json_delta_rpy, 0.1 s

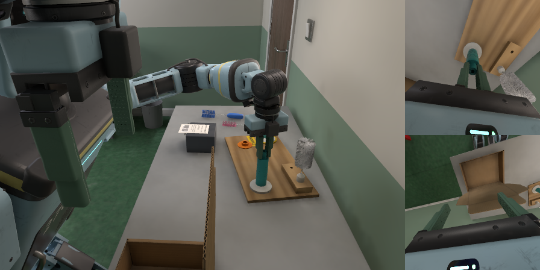R 351 -250 435, 1 0 -100, 0 100 0, 110. L 576 243 137, 1 -1 -100, 93 36 1, 16. Base. Camera 470 -476 576, -9 88 -47, 100 9 -2

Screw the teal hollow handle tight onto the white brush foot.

{"left": {"position": {"x": -0.1, "y": -0.1, "z": -1.2}, "rotation": {"roll": -0.1, "pitch": -0.1, "yaw": -12.0}, "grip": 0.00}}
